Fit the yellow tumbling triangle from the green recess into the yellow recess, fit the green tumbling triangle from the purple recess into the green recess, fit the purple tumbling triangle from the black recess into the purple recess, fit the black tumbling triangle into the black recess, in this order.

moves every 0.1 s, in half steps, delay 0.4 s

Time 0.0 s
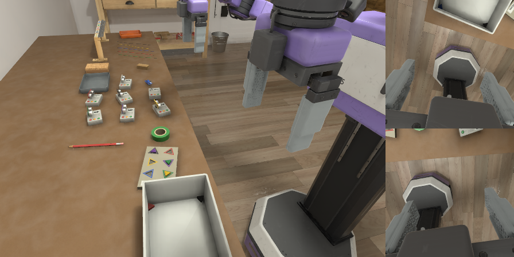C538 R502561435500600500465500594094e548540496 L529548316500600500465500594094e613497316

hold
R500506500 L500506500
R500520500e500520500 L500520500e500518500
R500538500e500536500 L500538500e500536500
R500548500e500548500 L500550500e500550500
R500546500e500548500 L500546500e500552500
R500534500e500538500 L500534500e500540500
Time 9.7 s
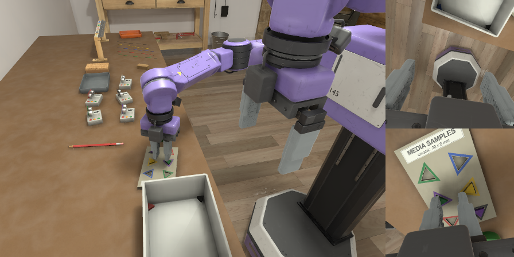C538 R483621373499600497404500529024e537568439 L529558316500600500465500594094e613507316

hold
hold
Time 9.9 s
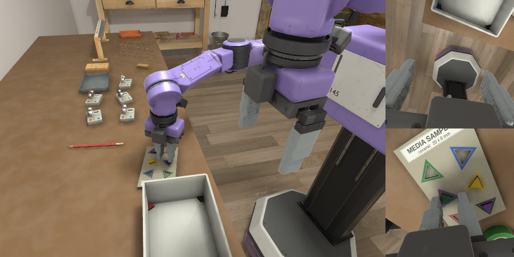C538 R485623373500600500406500534024e538568439 L529558316500600500465500594094e613507316

R500508498
R500516498
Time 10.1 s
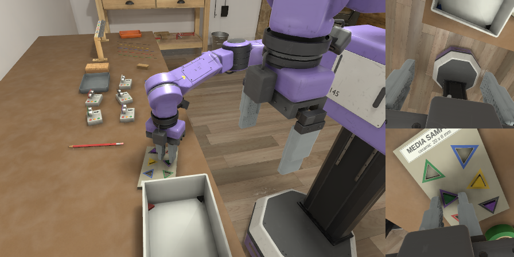C538 R485623373500600500406500535024e537568439 L529558316500600500465500594094e613507316

R500520500
R500516502
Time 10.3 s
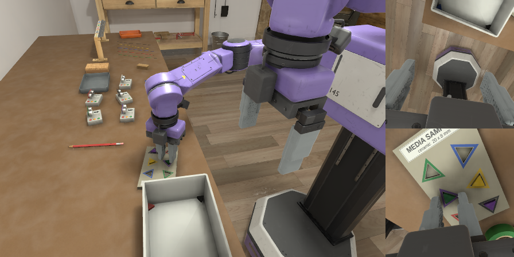C538 R485623373500600500406500535024e537568439 L529558316500600500465500594094e613507316

R500510502
R500506500
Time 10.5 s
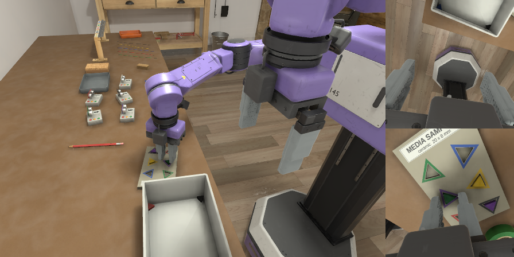C538 R485624373500600500406500535024e538569439 L529558316500600500465500594094e613507316

hold
hold
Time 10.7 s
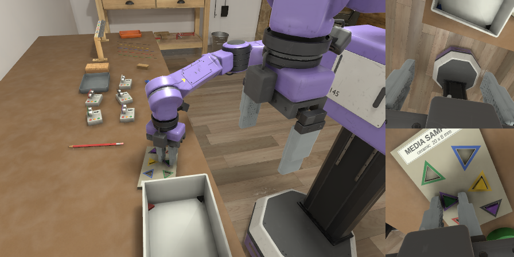C538 R485626373500600500406500535024e538570439 L529558316500600500465500594094e613507316

hold
R500500500500500500487
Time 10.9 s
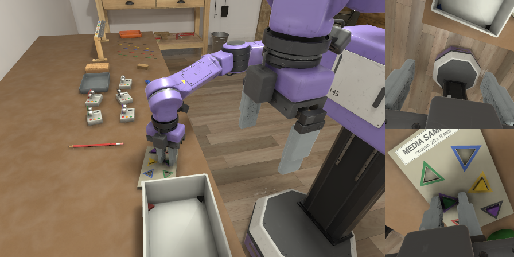C538 R485626373500600500406500535024e538570439 L529558316500600500465500594094e613507316

hold
hold
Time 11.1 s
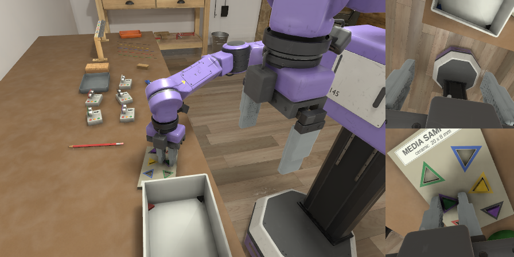C538 R485626373500600500406500535024e538570439 L529558316500600500465500594094e613507316

hold
R502496500
R502488500500500500495
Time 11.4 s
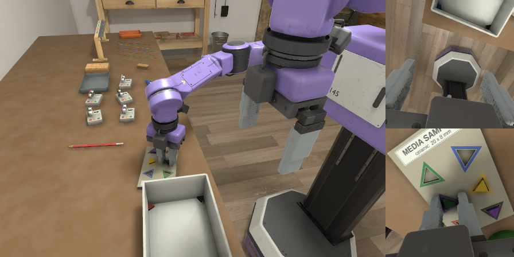C538 R485627373500600500406500535015e538570439 L529558316500600500465500594094e613507316

R500478498500504500500
R500470490500512500500
R500474480500522500500
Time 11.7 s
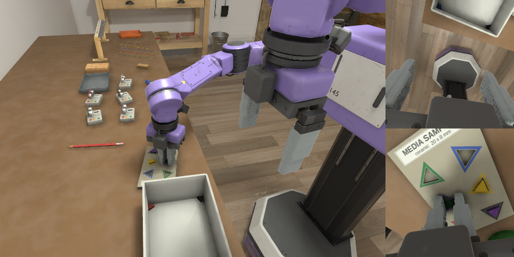C538 R485627373500600500406500535015e538570439 L529558316500600500465500594094e613507316

R501484467500534500500
R502494462500540500500
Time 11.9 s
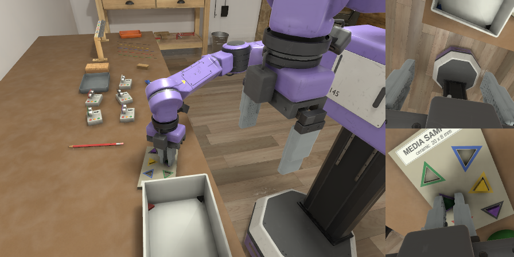C538 R485625373500600500406500535015e538569439 L529558316500600500465500594094e613507316

R501500457500544502500
R500506461500542502500
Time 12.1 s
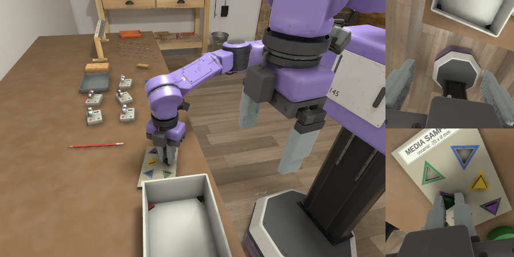C538 R485623372500600500408500539015e538568437 L529558317500600500465500594094e613507316

R500512469500536502500
R500514482500526502500
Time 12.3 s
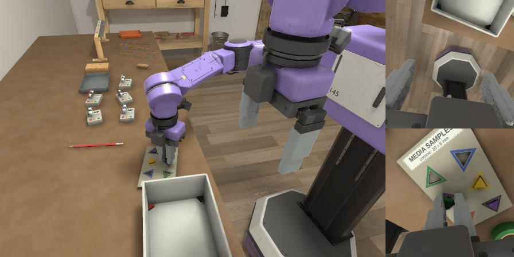C538 R485621369500600500413500549015e539568432 L529558316500600500465500594094e613507316

R500510492
hold
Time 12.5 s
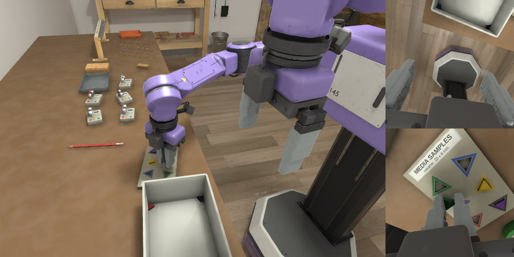C538 R485622366500600500420500560015e542567427 L529558316500600500465500594094e613507316

hold
hold
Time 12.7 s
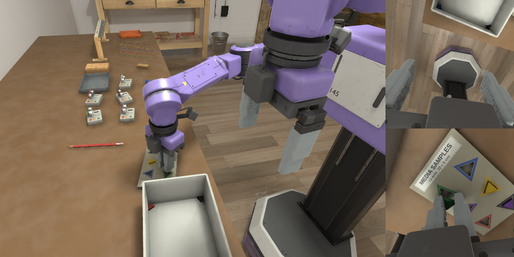C538 R485623363500600500427500569015e543568423 L529558316500600500465500594094e613507316

hold
R500506500498500500500
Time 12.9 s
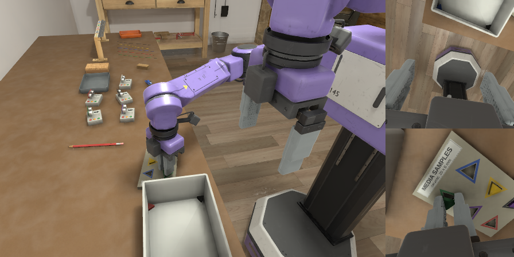C538 R485624362499600500430499571015e543568423 L529558316500600500465500594094e613507316

R500510500
R500512500
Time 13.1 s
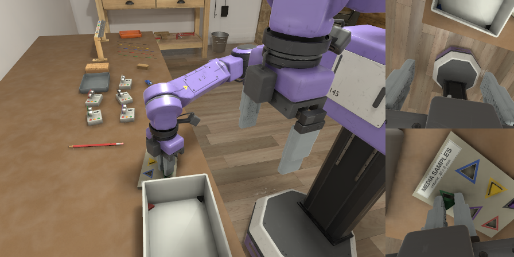C538 R485624362499600500430499571015e543568423 L529558316500600500465500594094e613507316

R500512498
R500510498
R500508500
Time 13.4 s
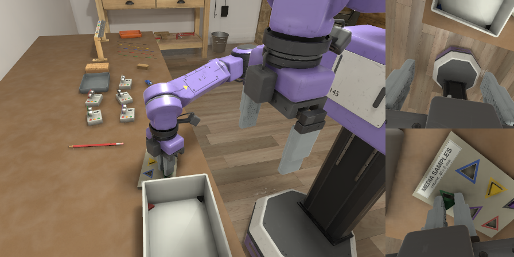C538 R485624362499600499430500571015e543569424 L529558316500600500465500594094e613507316

hold
hold
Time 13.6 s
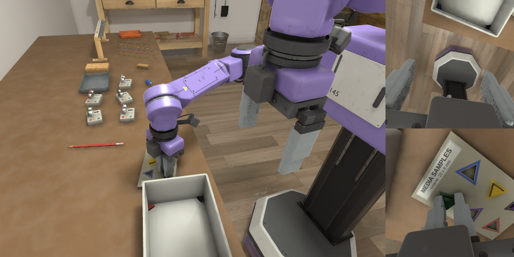C538 R485625362499600499430500571015e543569424 L529558316500600500465500594094e613507316

R500500500
hold
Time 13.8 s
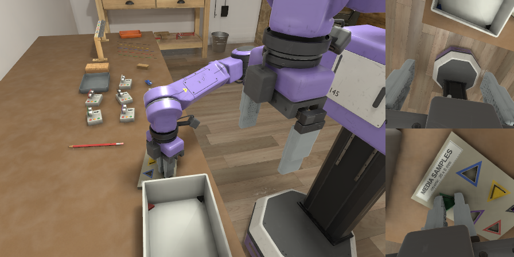C538 R485626362499600499430500571015e544569423 L529558316500600500465500594094e613507316

hold
R500500500500500500510
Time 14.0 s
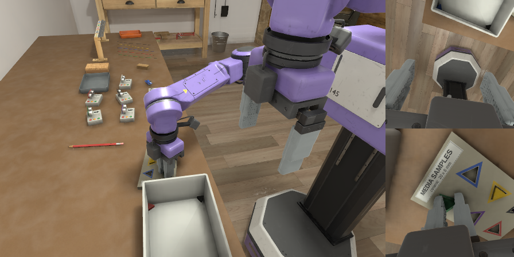C538 R485627362499600499430500571015e543570423 L529558316500600500465500594094e613507316

R500500500500500500509
hold
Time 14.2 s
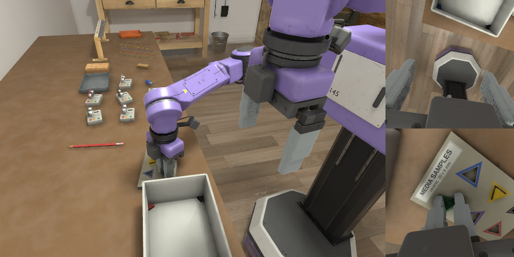C538 R485627362499600499430500571015e544570423 L529558316500600500465500594094e613507316

hold
hold
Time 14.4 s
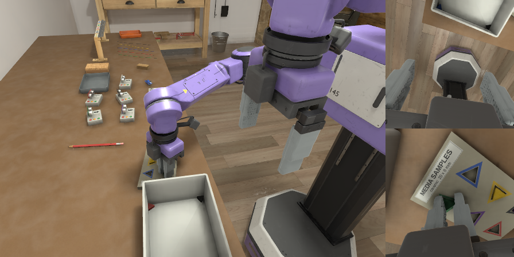C538 R485627362499600499430500571025e544570423 L529558316500600500465500594094e613507316

R500494500
R500488500
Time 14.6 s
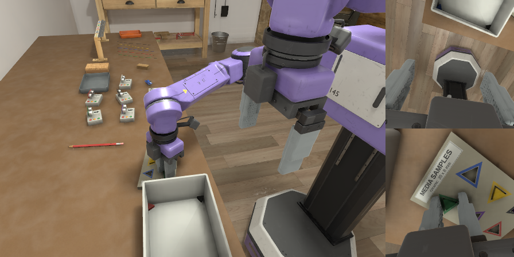C538 R485627362499600499430500571024e544570423 L529558316500600500465500594094e613507316

R500478502
R499474506500498500500
R489474524500494500500
R477480544500490500500
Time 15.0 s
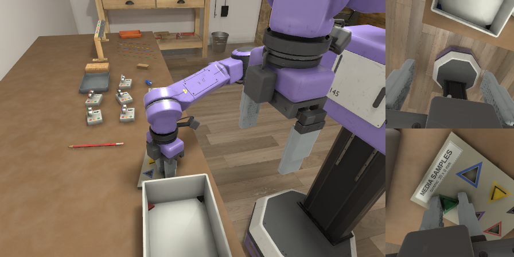C538 R485626362499600499430500571024e544569423 L529558316500600500465500594094e613507316

R464488566500486498500
R459496581500484498500
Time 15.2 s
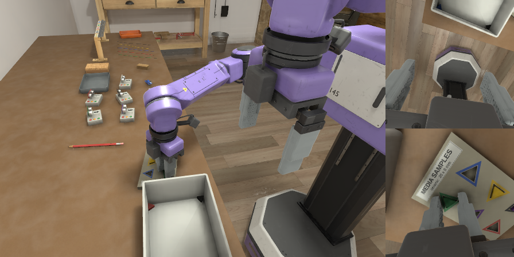C538 R485624362499600499430500571024e543568424 L529558316500600500465500594094e613507316

R458500583502482498500
R462502578502484498500
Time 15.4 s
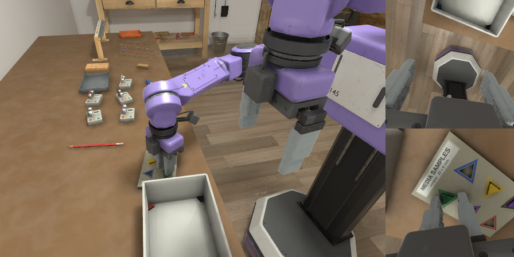C538 R484622364499600499428500570024e542567427 L529558316500600500465500594094e613507316

R472506556502486498500
R483512533500492500500
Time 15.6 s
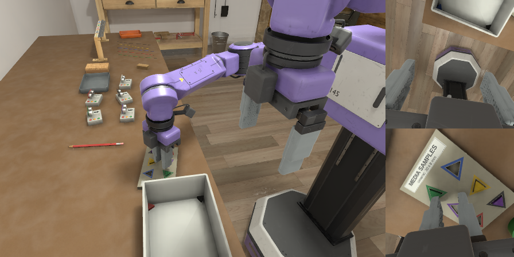C538 R480621371499600499425500567024e540567432 L529558316500600500465500594094e613507316

R493512513
R497506505500498500500
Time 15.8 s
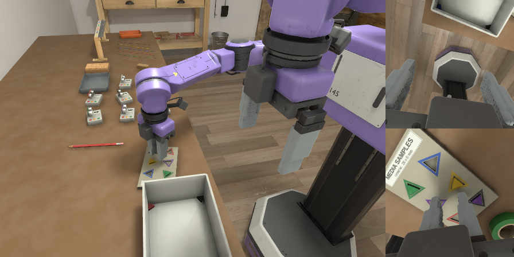C538 R477621378500600500422500562024e538567436 L529558317500600500465500594094e613507316

hold
hold
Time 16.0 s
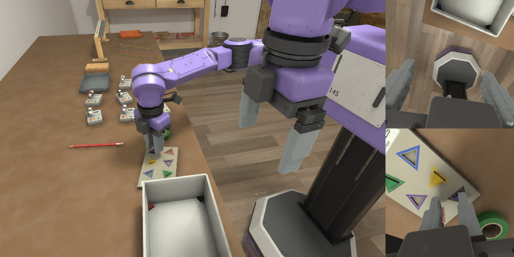C538 R474622383500600500419500559024e538567438 L529558317500600500465500594094e613507316

hold
R500508500
